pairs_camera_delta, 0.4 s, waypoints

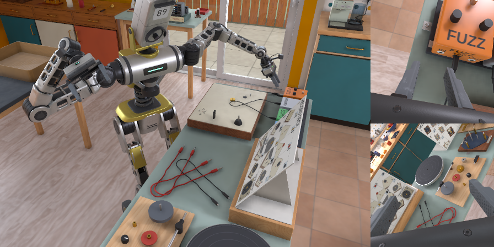R -317 -120 1071, 52 77 -36, -83 55 -3, 110. L 536 -234 1808, 54 79 30, -36 54 -76, 39. Base. Camera 948, -1 -82 -58

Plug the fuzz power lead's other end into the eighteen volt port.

R: position x=+0 y=+0 z=+0 | L: position x=+0 y=+19 z=+49 rotation rx=-3.5 ry=+5.0 rz=-8.3
